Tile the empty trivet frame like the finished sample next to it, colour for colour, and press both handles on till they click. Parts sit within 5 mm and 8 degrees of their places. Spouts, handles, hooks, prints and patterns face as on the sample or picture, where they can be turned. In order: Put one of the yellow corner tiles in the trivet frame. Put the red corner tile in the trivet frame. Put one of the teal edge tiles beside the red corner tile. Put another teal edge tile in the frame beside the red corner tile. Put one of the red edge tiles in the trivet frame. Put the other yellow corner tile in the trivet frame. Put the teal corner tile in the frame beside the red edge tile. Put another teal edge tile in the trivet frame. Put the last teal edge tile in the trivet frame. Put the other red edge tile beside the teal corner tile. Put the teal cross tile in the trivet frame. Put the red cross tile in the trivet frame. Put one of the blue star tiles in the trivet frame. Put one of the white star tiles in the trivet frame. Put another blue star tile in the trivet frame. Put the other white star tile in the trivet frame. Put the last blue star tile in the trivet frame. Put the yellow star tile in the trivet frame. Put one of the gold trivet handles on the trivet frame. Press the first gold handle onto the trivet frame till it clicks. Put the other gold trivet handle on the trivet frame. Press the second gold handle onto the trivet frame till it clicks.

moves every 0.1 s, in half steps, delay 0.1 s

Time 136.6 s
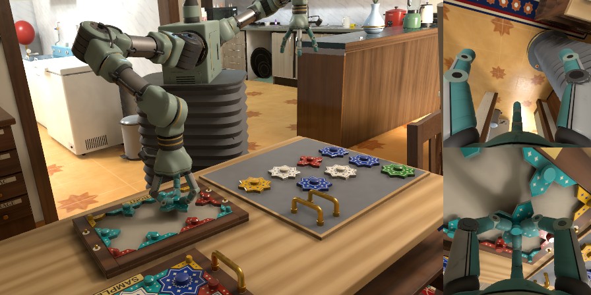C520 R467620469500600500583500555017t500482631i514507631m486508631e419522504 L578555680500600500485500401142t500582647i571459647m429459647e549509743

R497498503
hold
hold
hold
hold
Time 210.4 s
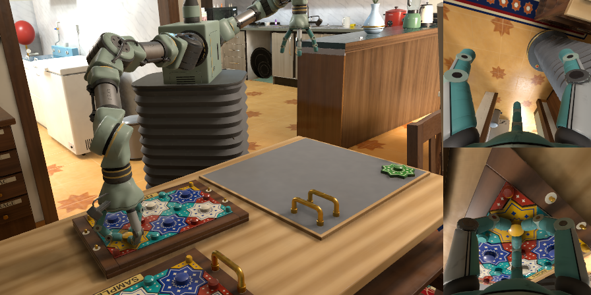C520 R443624437500600500434500575021t500481632i515508631m483509631e430530497 L577555680500600500485500401142t500582647i571459647m429459647e549509744

hold
hold
Rt500504498i495497497m505496497
R498496501t500501499i498499499m502499499
Rt500499500i501500500m499500500
Rt500498500i502501500m498501500
Rt500497500i503502500m497502500
R499496504t500497500
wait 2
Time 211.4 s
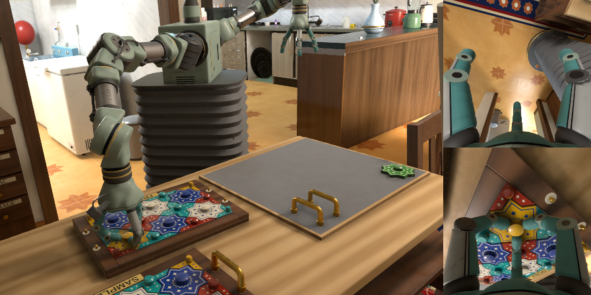C520 R443624437500600500434500575028t500477632i518510632m480511632e430530497 L577555680500600500485500401142t500582647i571459647m429459647e549509744

Ri502502500
R499490502m499501501
R499480502t500500501i502502501
R505460504500498500500
R519432508500494500500
R552418515500478500500t500502499i498499499m502499499
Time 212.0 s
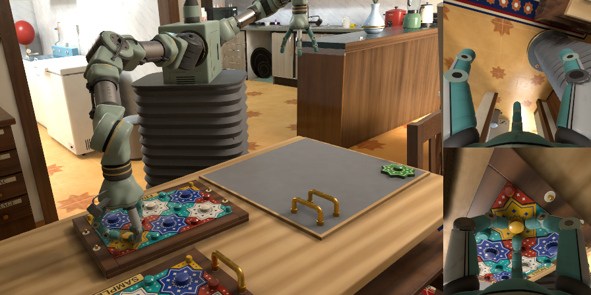C520 R443620438500600500434500575032t500476633i521512632m479512633e429527498 L577555680500600500485500401142t500582647i571459647m429459647e549509744

R598420529500458500500t500504498i495497497m505498497e504454507
R639440539501440498500t500501499i498499499m502499499
R664464546501430498500t500503499i496498498m504498498
R676484548500426500500t500498502i502501502m498501502
R679494551500426500500t500501500i498499500m502499500
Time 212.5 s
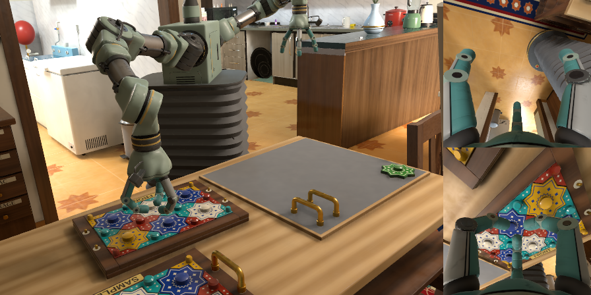C520 R466608444500600500413500549024t500479631i517510631m483510631e433520498 L577555680500600500485500401142t500582647i571459647m429459647e549509743

R681498551501426498500t500499501i502501502m498501502
R678498552501426498500
R678496552501426498500
R679496551501426498500
R681496551501426498500
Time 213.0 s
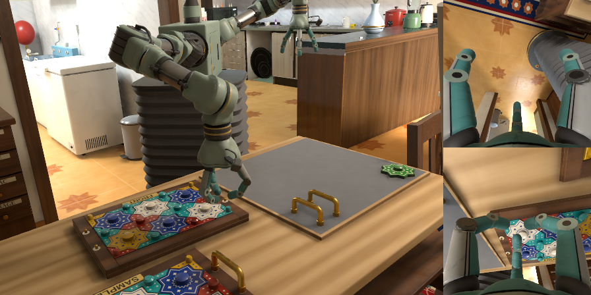C520 R503608453500600500400500498027t500478632i518511633m481511633e450529491 L577555680500600500485500401142t500582647i571459647m429459647e549509744

R679498551499428498500e623620484
R679498551499428498500e642614498
R679496551498428499500e657592513
R666496547498438499500
R640502541498456499500
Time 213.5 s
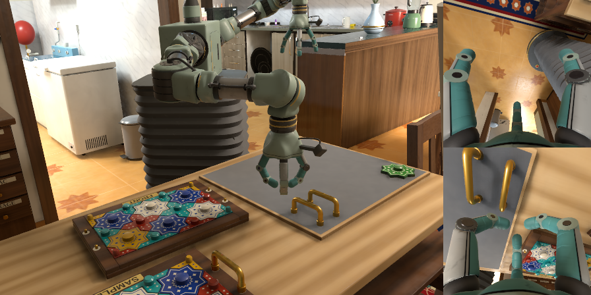C520 R539609463500600501414501450027t500478632i519511633m481511633e477550491 L577555680500600500485500401142t500582647i571459647m429459647e549509744

R600504529498476499500
R555506518
R521504508
R503504503
hold
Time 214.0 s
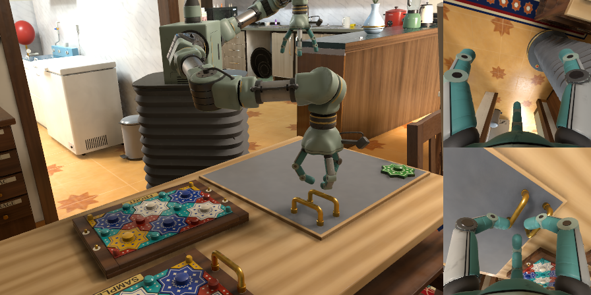C520 R556610467500600500422500437027t500478632i519511633m481511633e490553494 L578555680500600500485500401142t500582647i571459647m429459647e549509744

hold
hold
R497498503
hold
hold
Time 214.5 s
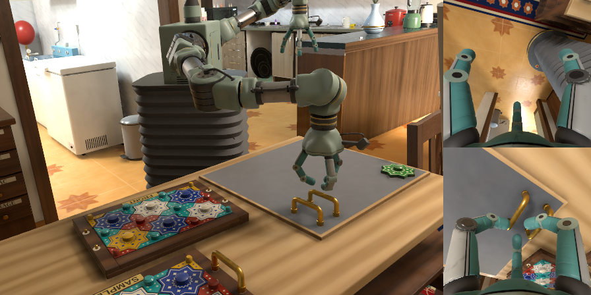C520 R556611467500600500422500437027t500478632i519511633m481511633e490554494 L578555680500600500485500401142t500582647i571459647m429459647e549509744

hold
hold
R498512499
R499528498
R501540496
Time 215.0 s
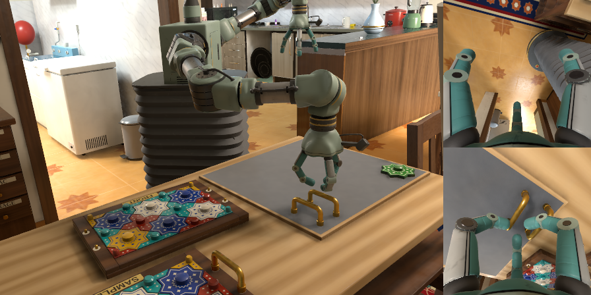C520 R556612467500600500422500437027t500478632i519511633m481511633e490554494 L577555680500600500485500401142t500582647i571459647m429459647e549509744

R501540496t500505500i496498500m504498500
R499532498
R498522499t500505500i496497500m505497500
Rt500499500i496497500m505497500
Ri496497500m505497500
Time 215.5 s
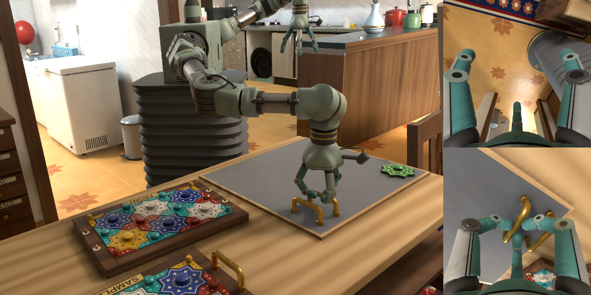C520 R556619466500600500422500438018t500483632i514508633m486508633e491557495 L577555680500600500485500401142t500582647i571459647m429459647e549509744

Ri500500499m505497500
Ri501501500m505497500
Rm505497499
Rm505497499
Rm505496499
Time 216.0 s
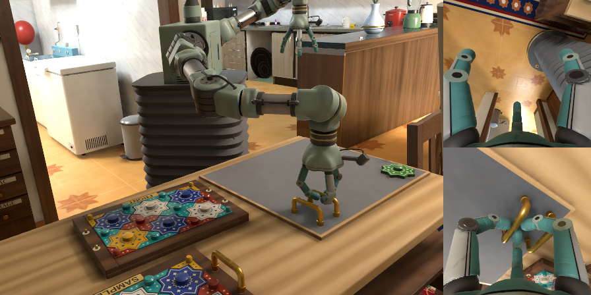C520 R556619466500600500422500438015t500480632i514508633m491506633e491557495 L577555680500600500485500401142t500582647i571459647m429459647e549509744

Rt500502499i499499499m502498498
Rt500504498i496497497m503497496
Rt500506497i493496496m505496494
hold
Rt500505498m505495496
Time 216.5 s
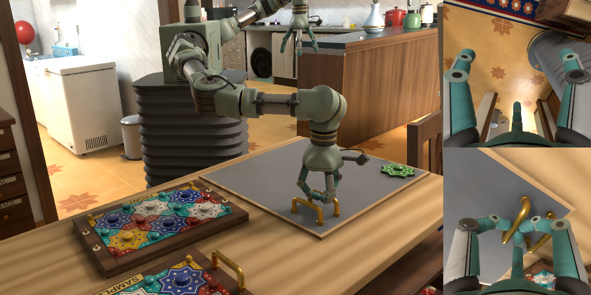C520 R556619466500600500422500438009t500482632i509506630m494505632e491557495 L578555680500600500485500401142t500582647i571459647m429459647e549509744

R497490503t500505498i498498499
R497478503
R490456505i499498499
R474430509
R441418518
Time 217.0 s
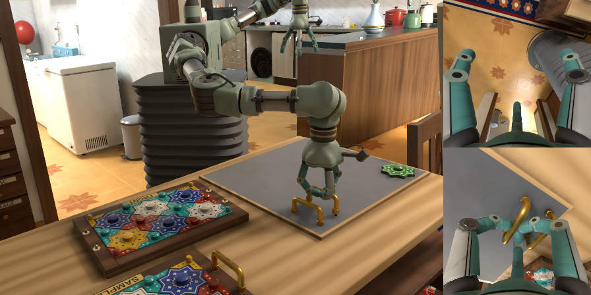C520 R555614467500600500422500437008t500482632i509506630m495505632e489555494 L578555680500600500485500401142t500582647i571459647m429459647e549509744

R395424530502504499500
R355446539
R330468546503506497500
R322482552
R319490557503506497500
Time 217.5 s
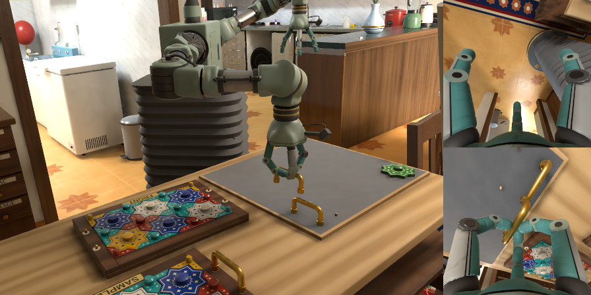C520 R528605473502600500421502439008t500482632i509505630m495505632e459539490 L577555680500600500485500401142t500582647i571459647m429459647e549509744

R320496560505506497500
R319502557505508497500t500506497m503494496e359384554
R337516552505508497500
R371534541
R414542529
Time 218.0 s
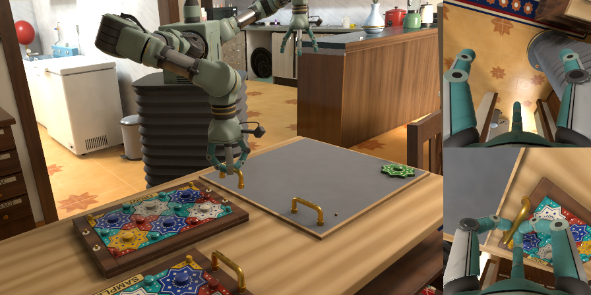C520 R495607483504600502418504443008t500482632i509506630m495505632e432516499 L577555680500600500485500401142t500582647i571459647m429459647e549509744

R454536516
R481522507
R493510502
R498504501
hold
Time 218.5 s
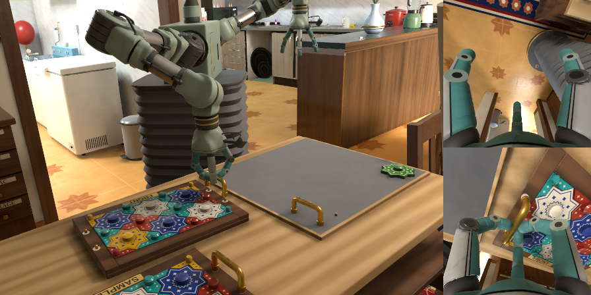C520 R490612485504600502418504443008t500482632i509506630m495505632e430516500 L578555680500600500485500401142t500582647i571459647m429459647e549509743

hold
hold
hold
R499496502503502497500i500498500m503493497
R499498504504506493500
R499500504505508491500
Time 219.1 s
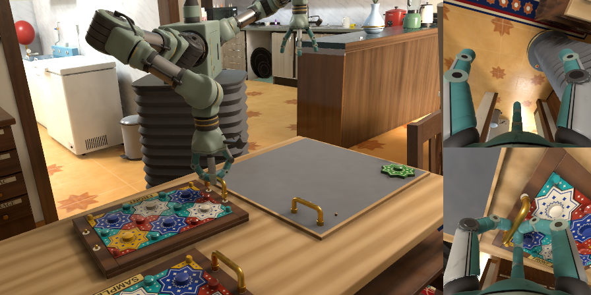C520 R490612485504600503418505443008t500482632i509505631m495505632e429516500 L578555680500600500485500401142t500582647i571459647m429459647e549509743

R497504503504506493500
R498508501
R498510501
R499510502
R499510502
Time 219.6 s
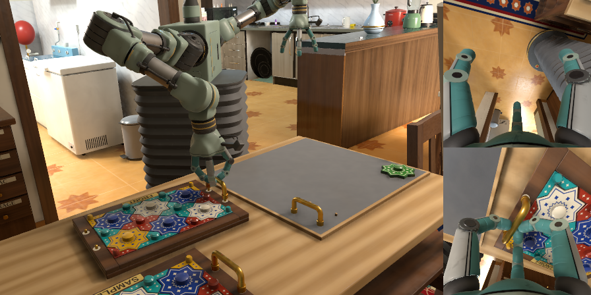C520 R490614485508600505416510446008t500482632i510505631m495505633e429517500 L577555680500600500485500401142t500582647i571459647m429459647e549509743

hold
R497504503
hold
hold
hold
